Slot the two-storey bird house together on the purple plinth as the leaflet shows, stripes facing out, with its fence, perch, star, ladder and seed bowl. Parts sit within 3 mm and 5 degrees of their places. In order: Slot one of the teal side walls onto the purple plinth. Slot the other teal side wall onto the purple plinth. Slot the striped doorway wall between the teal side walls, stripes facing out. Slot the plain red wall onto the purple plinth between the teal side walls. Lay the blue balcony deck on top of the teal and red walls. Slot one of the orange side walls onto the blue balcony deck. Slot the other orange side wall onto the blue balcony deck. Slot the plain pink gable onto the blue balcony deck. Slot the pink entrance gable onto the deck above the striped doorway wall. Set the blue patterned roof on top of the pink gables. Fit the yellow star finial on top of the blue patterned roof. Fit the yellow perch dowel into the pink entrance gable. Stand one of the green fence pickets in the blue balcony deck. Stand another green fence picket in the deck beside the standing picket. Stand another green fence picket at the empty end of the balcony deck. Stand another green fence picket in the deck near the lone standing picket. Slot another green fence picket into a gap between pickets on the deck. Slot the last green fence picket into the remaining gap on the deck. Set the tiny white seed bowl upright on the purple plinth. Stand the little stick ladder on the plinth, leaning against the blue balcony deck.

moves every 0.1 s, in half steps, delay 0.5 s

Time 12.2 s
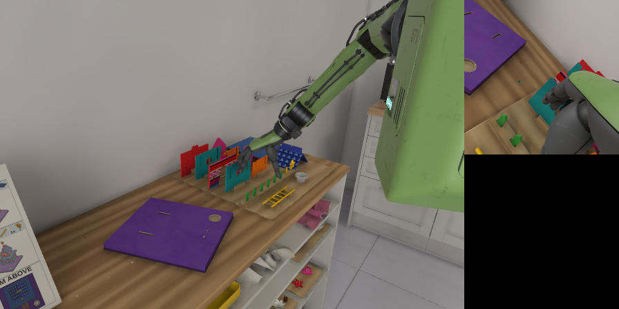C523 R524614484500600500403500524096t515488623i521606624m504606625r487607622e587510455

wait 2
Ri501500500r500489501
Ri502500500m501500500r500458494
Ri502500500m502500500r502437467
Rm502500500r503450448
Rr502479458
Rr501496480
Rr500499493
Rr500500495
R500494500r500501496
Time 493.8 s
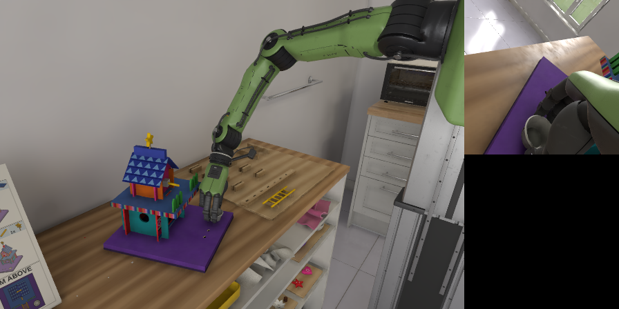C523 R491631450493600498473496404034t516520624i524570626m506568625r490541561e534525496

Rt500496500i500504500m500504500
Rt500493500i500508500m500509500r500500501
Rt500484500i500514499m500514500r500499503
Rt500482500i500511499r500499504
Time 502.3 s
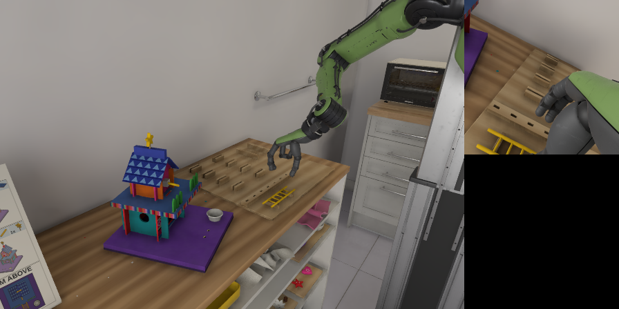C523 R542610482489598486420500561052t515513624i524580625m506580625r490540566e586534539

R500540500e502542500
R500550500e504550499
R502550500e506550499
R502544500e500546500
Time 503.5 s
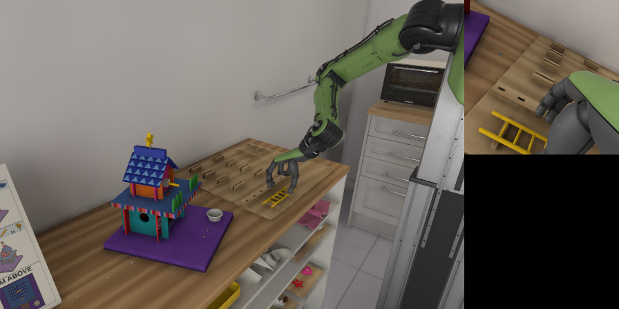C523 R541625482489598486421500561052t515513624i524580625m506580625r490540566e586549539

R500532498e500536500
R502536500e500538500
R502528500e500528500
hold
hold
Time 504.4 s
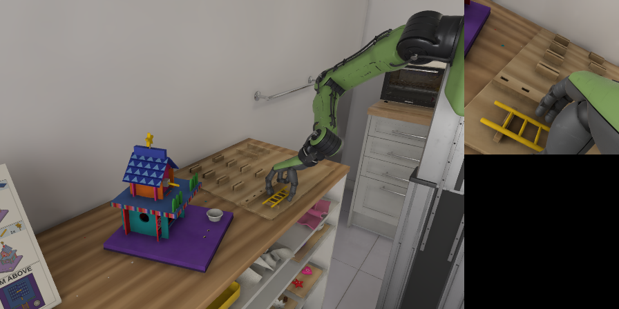C523 R542632482489598486421500561052t515513624i524580625m506580625r490540566e586556539

hold
R500500500t500505500i500495500m500495500
Rt500504500i500495500m500495500
Rt500504500i500495500m500495500
Rt500504500i500495500m500495500
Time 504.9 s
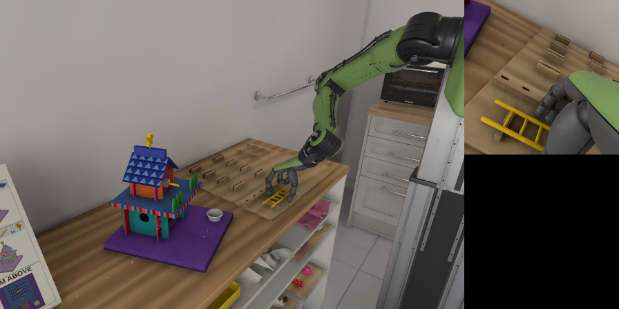C523 R542632482489598486421500561052t515513624i524580625m506580625r490540566e586556539

Rt500504500i500495500m500495500
Rt500500499i500497500m500495500
Rt500503499m500499499
Rt500509498i500497499m500498498r500500498
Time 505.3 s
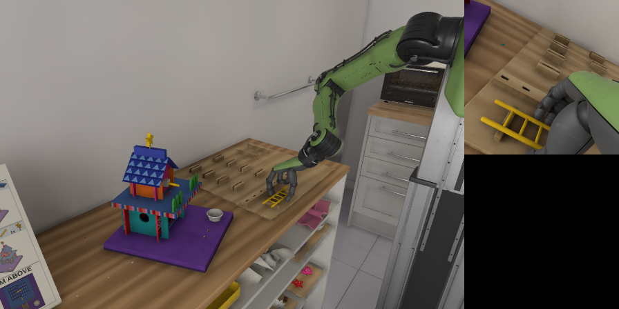C523 R542632482489598486421500561040t515519625i524573625m506574625r490540566e586556539

Rt501512499r500500497
Rt501510499i499497499m500497499
Ri499496499m500496499r500500497
Ri499495499m500495499r500500497
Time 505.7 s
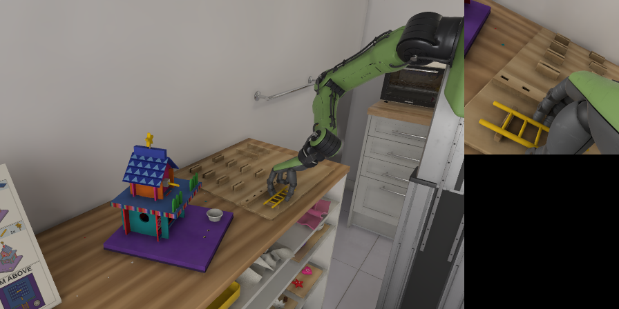C523 R541632482489598486421500561033t515521625i524569626m506569626r490540566e586556539

hold
Rr500500497
hold
R500494500
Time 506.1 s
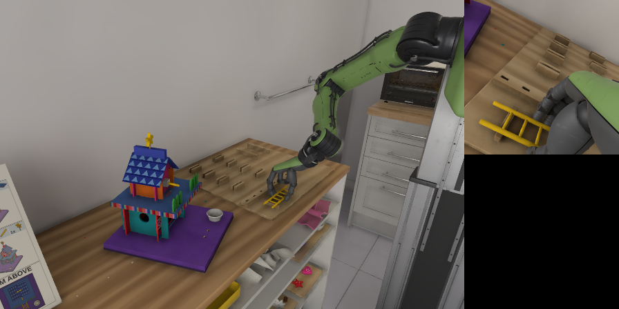C523 R541632482489598486421500561032t515523624i524570625m506570625r490540563e586556539

R500482500m500496499r500501498e502484500
R500472500e504474497
R500472500e504472497
R500484500r500501499e500484500
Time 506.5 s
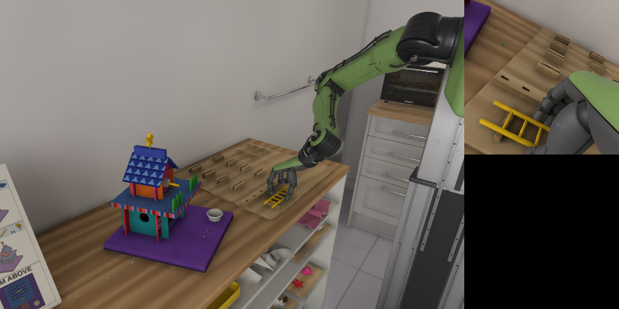C523 R541632482489598486421500561032t515523625i524569625m506569625r490541559e586556539

R500494500
hold
hold
hold
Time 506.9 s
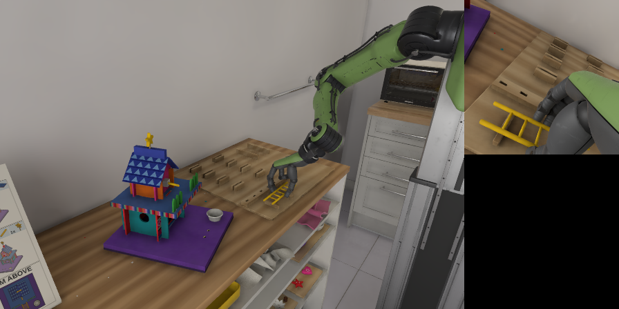C523 R541628482489598486421500561032t515523625i524569625m506569625r490541557e586553539

B502500500
B507500500
B512500500
B510500500
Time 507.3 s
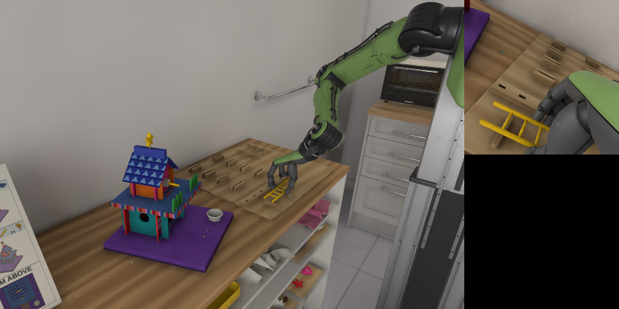C523 R541627482489598486421500561032t515523625i524569625m506569625r490542556e586551539

hold
hold
hold
hold
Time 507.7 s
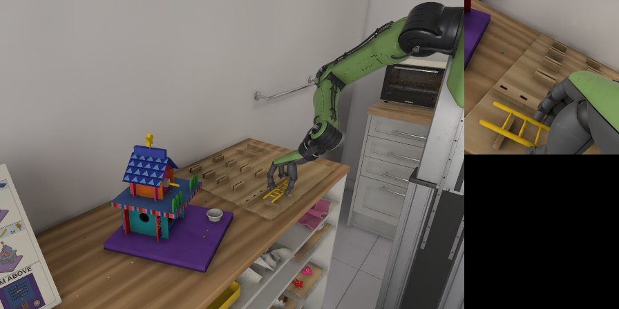C523 R541627481489598486421500561032t515523625i524569625m506569625r490542556e585551538

hold
hold
hold
hold
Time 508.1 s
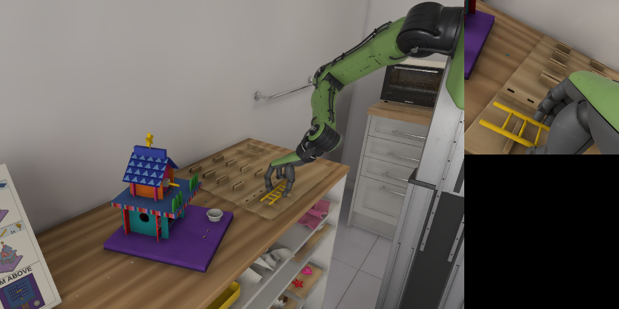C523 R539627479489598486421500561032t515523625i524569625m506569625r490542556e583551536

hold
R498500498500498500500
R487498492504492499500
R476496483510484501500
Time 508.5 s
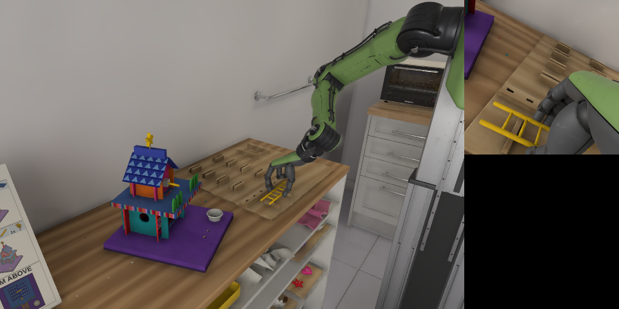C523 R539627479489598486421500561032t515523625i524569625m506569625r490542556e584551536

R463492477514476500500
R456490472516472500500
R454486470518470500500
R454486470518468500500
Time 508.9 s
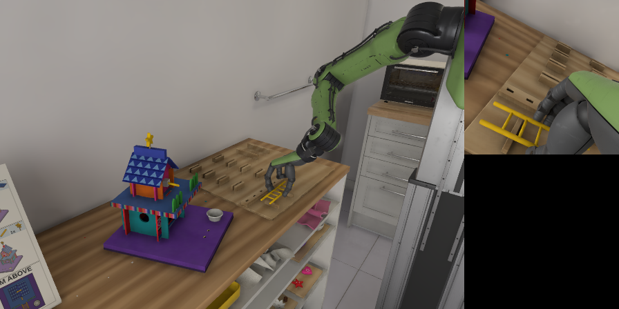C523 R539627479489599486420500560032t515523625i524569625m506569625r490542556e583551536

R454484472518468502500
R456482474518468502500
R458482473518468502500
R458482473518468502500
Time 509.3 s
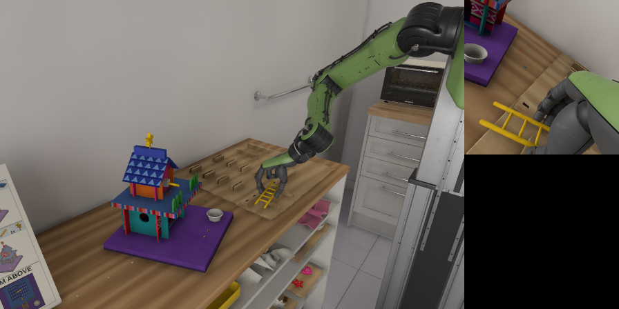C523 R531625474491600495410494544032t515523625i524569625m506569625r490542556e581554532

R460482473518470502500
R462480473518470502500
R464480474519468504500
R464478474519468504500
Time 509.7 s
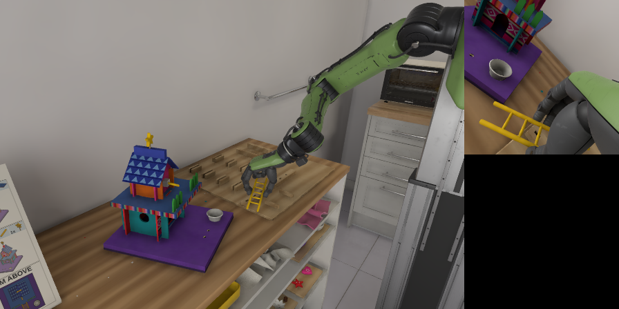C523 R521622468490599507403489520032t515523625i524569625m506569625r490542556e577557527

R464478474519470504500
R467480476519470506500
R469478476517468506500
R469478476517468506500
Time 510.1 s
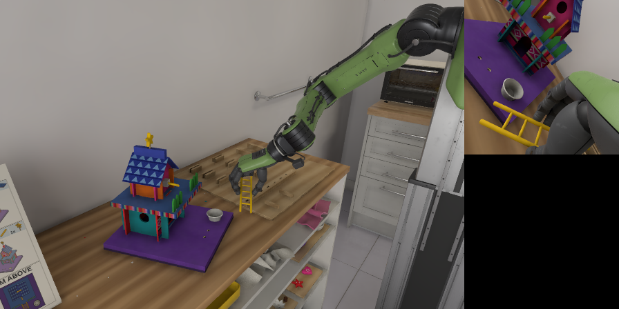C523 R513618462486597519401487495032t515523625i524569625m506569625r490542556e574559522

R471478476519470508500
R471478476519470508500
R472476473517470508500
R473476475517470510500
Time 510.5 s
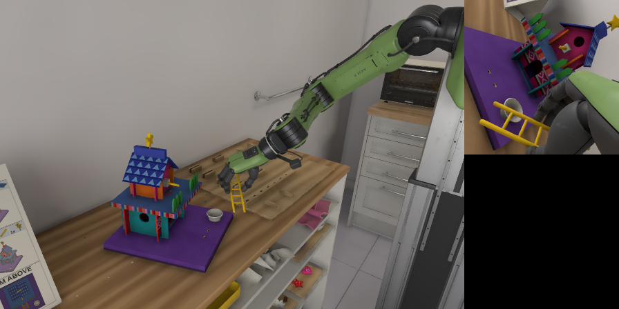C523 R505614457478593528405486471032t515523625i524569625m506569625r490542556e571561518

R474478475517470510500
R474478475518470512500
R476476475518470512500
R478476475518470514500
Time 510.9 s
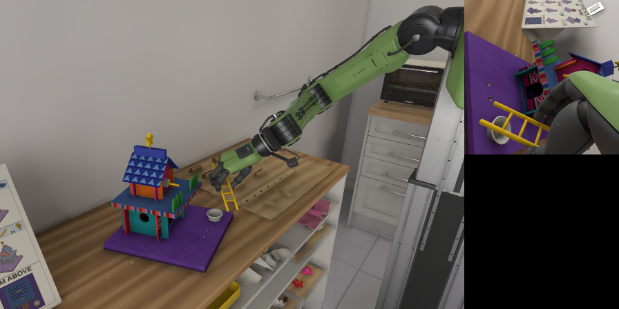C523 R498609452466587534416487448032t515523625i524569625m506569625r490542556e569562515

R480476474516472514500
R480476474516472514500
R480476474516472516500
R482476472516472516500
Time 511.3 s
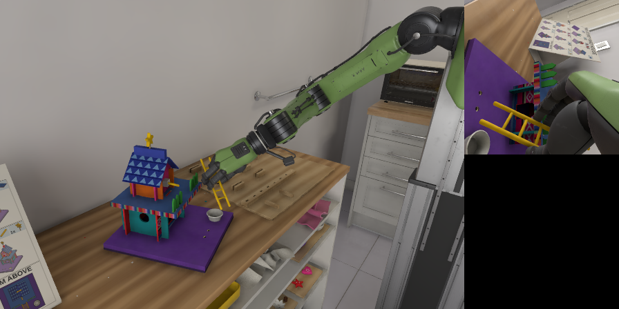C523 R492604446451579536431489429032t515523625i524569625m506569625r490542556e567562512

R484474472517472518500
R486476474517474518500
R491482479512480515500
R494488487507488509500
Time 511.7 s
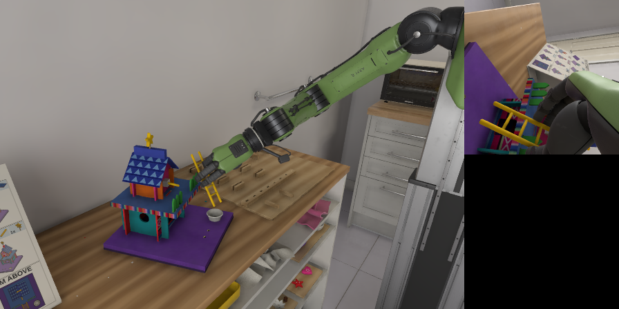C523 R487598441436569533449493414032t515523625i524569625m506569625r490542556e566562510

R497492494505494505500
hold
hold
hold
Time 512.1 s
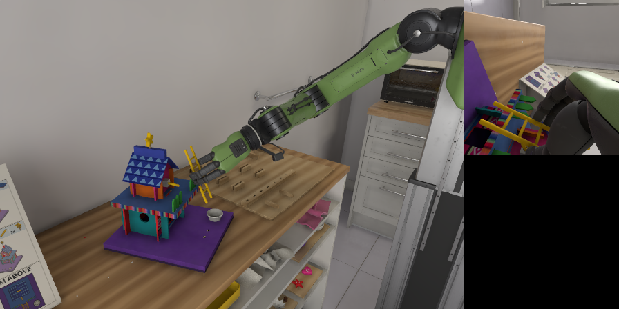C523 R483593435422556526467499406032t515523625i524569625m506569625r490542556e565563508

R500504500
R500516500e500516500
R500534498e500534500
R502548500e502546500
R500554500e504548499
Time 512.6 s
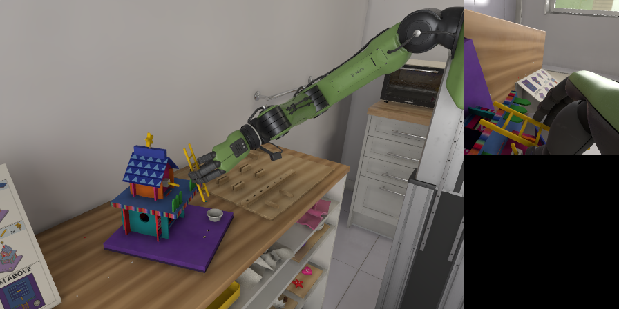C523 R482591433419553525471500404032t515523625i524569625m506569625r490542556e565563508

R500554500e504548497
R502548498e502546498
R502542498e500544500
R502530500e497536504
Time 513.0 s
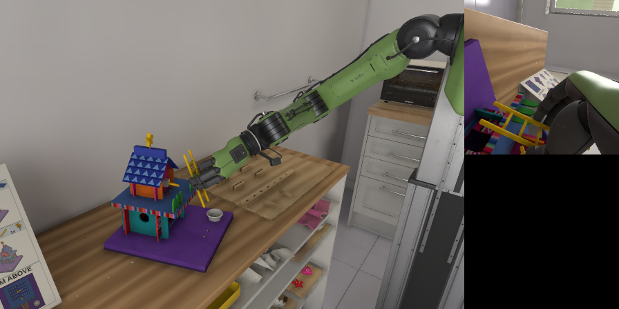C523 R482596433419553525471500404032t515523625i524569625m506569625r490542556e565567507

R502514500
hold
hold
R498498500
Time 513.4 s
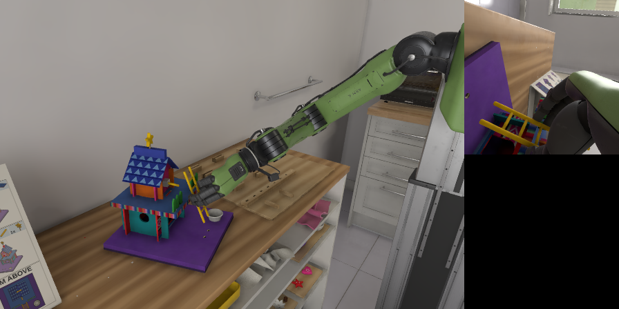C523 R482608433419553525471501404032t515523625i524569625m506569625r490542556e565577507

R496496501
hold
hold
hold
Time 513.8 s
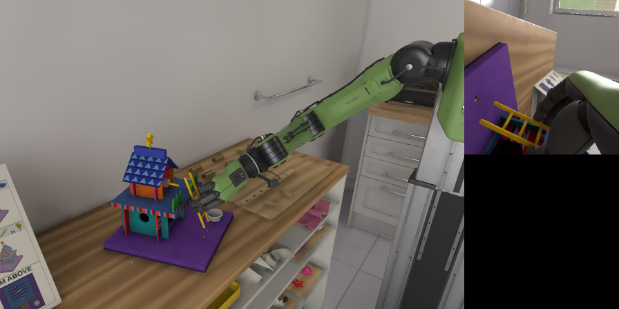C523 R483610433419553525471500404032t515523625i524569625m506569625r490542556e565582508

hold
R500510500e498508502
R500524500e498522502
R500532500e498532502
R500528500e498528502
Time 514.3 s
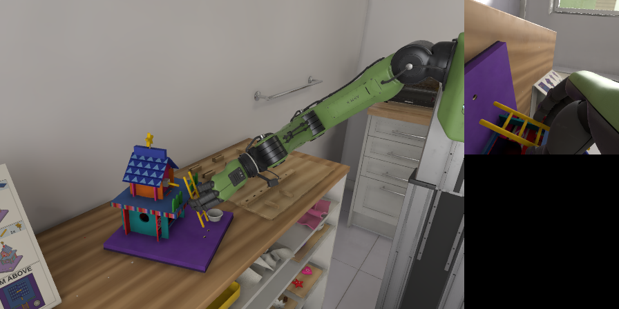C523 R482610433419553525471500404032t515523625i524569625m506569625r490542556e564582508

R500514500e498516502
hold
hold
hold
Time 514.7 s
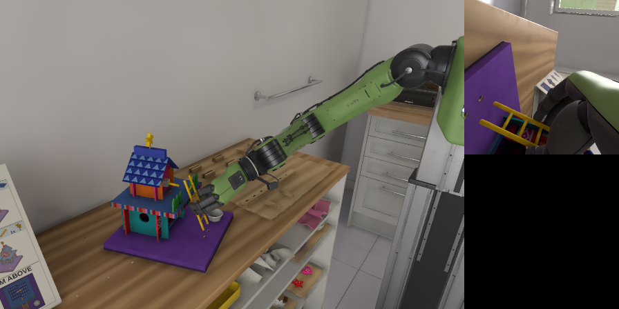C523 R482613433419553525471500404032t515523625i524569625m506569625r490542556e565584508

hold
R502502498
R502504498
R504506499
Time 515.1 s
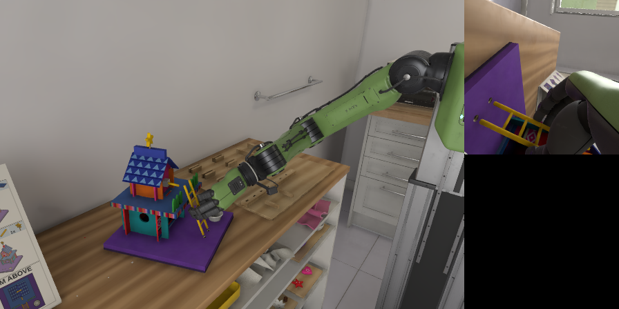C523 R482616433419553525471500404032t515523625i524569625m506569625r490542556e564588508

R504506499
R504508497498500498500
R502508498
R502506500
hold
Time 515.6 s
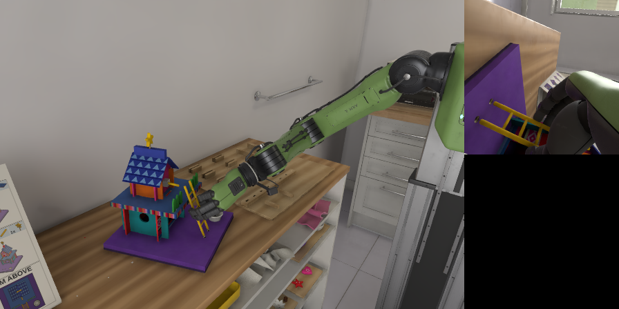C523 R482616433419553525471500404032t515523625i524569625m506569625r490542556e565588507

hold
hold
R502504498500498500500
R502508498
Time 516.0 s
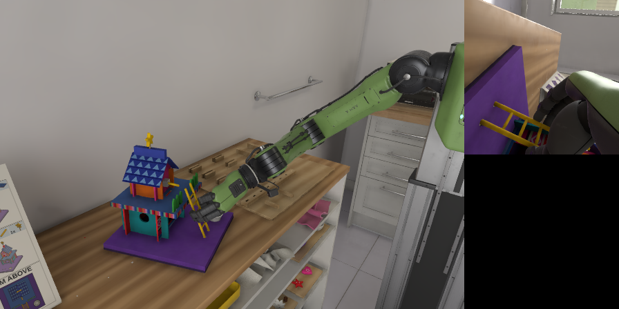C523 R483618433419554524471500404032t515523625i524569625m506569625r490542556e565589507

R502510500
R502508500
hold
hold
Rt501506498i500497499m500497499r500501500
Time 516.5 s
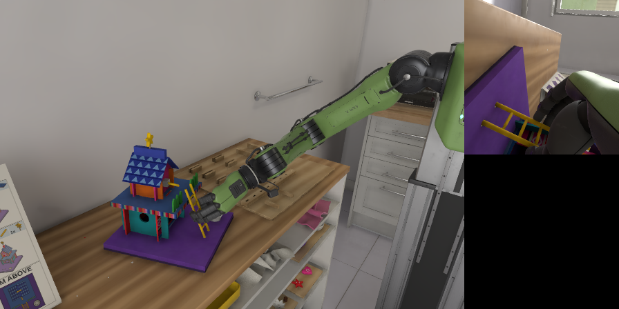C523 R483619433419554524472500404032t515523625i524569625m506569625r490542556e565589507

Rt500502500i500499500m500499500r500501500
Rt500499500i500501500m500501500r500499500
Rt500498500i500502500m500502500r500499500
Rt500497500i500504500m500504500
Rt500496500i500505500m500505500
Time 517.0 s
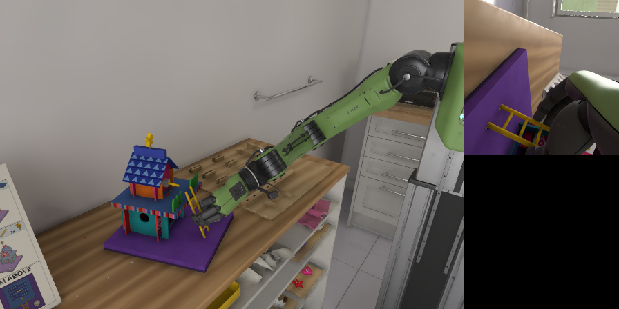C523 R483620433419555523472500404032t515523625i524569625m506569625r490542556e566590507

Rt500493500i500509500m500509500r500499504
Rr500499505
Ri500504500r500500506
Rr500499506
hold
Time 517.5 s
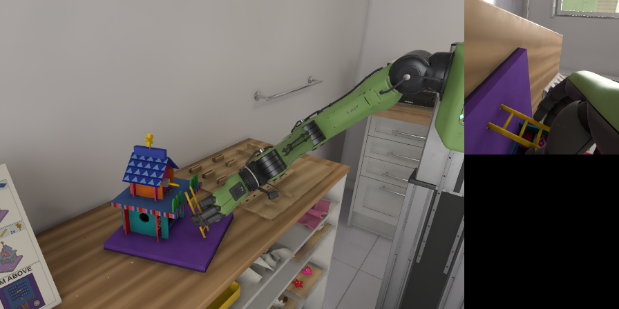C523 R483620433420555523472500404037t515520624i524572625m506572625r490542556e566590507

hold
Rr500500501
hold
hold
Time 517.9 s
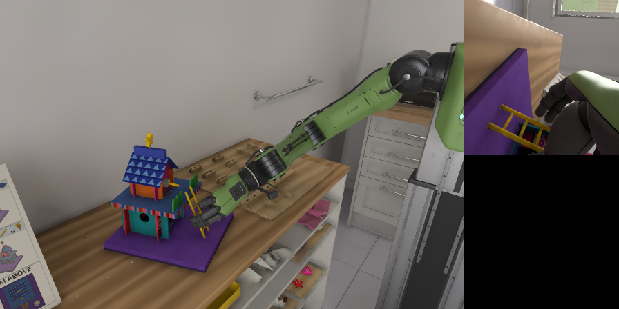C523 R483620433420555523472500404052t515514624i524580625m506580625r490541561e566590507

R500498500
R500490500e500490500
R500476500e500478498
R500464500e500466498
R502454500e498458500
R502450500e498456500
R500452500e500456500
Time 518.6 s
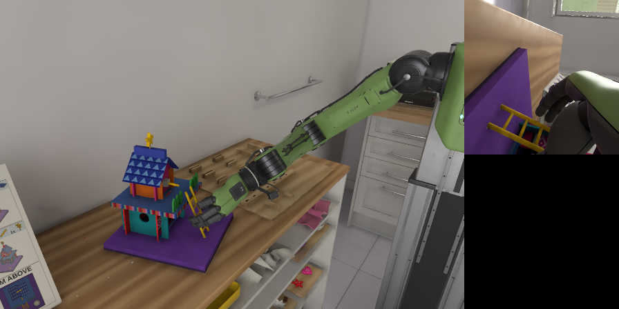C523 R483620433420555523472500404053t515513624i524580625m506580625r490540566e566590507

R500454500e500456498
R500456500e500458498
R500458500e500460498
R500458500e500460498
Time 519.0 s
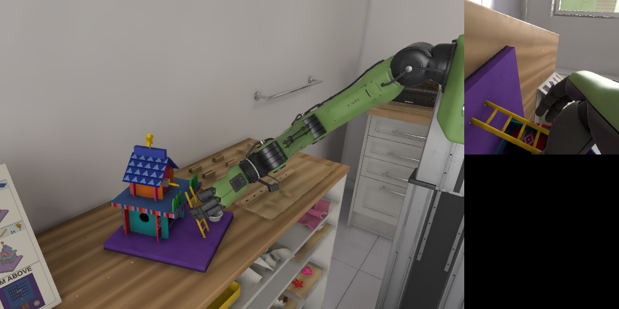C523 R483613433419554523472500404053t515513624i524580625m506581625r490540566e566583507

R500458500e500460498
R500458500e500460498
R500460500e500460498
R500458500e500460498
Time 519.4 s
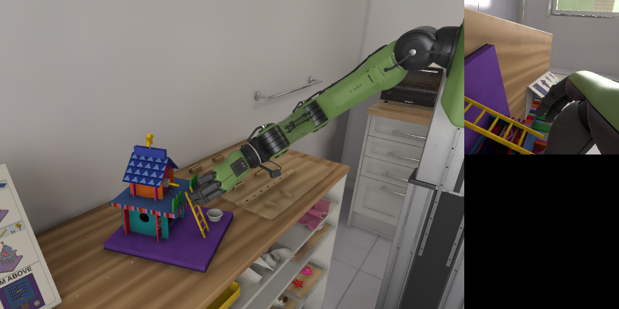C523 R483603433419554524472500404053t515513624i524580625m506581625r490540566e566573508

R500456500e500458498
R500454500e500456498
R500456500e500456498
R500462500e502460498
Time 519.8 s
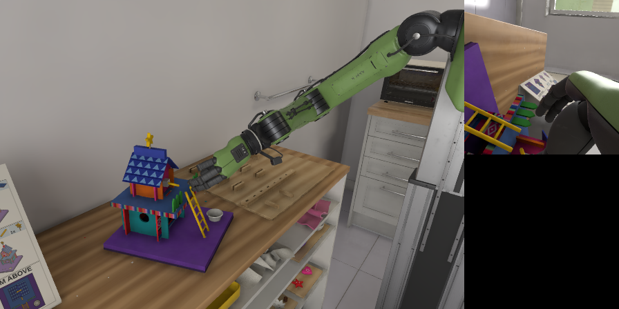C523 R483594433419554524472500404053t515513624i524580625m506581625r490540566e566564508

R500472500e503468496
R500484498e503482496
Re502494498
hold
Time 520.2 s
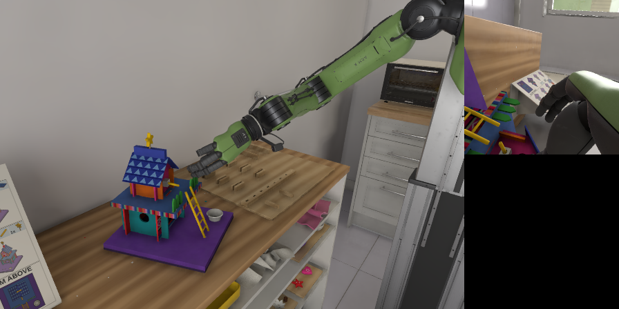C523 R483584433419554524472500404053t515513624i524580625m506581625r490540566e566555507

hold
hold
hold
Rt500498501i499504501m500495498
